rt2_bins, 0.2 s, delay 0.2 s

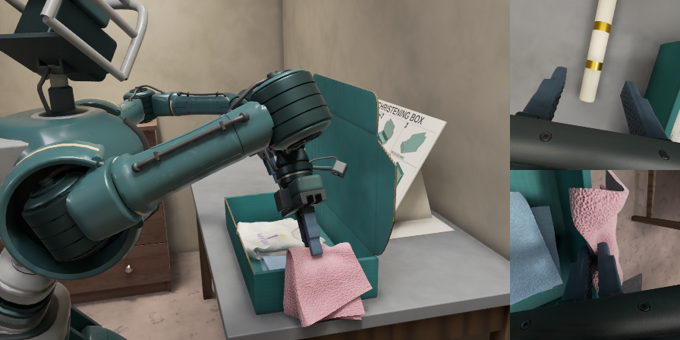R 421 -112 105, 5 -53 -85, 9 -84 53, 8. L 485 362 97, 34 0 -94, -2 -100 -1, 60. Base. Camera 148 -862 497, 22 93 -29, 97 -24 -4

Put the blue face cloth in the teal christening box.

0 129 133 136 127 129 126 245 128 128 128 128 128 128 116 128 128 128
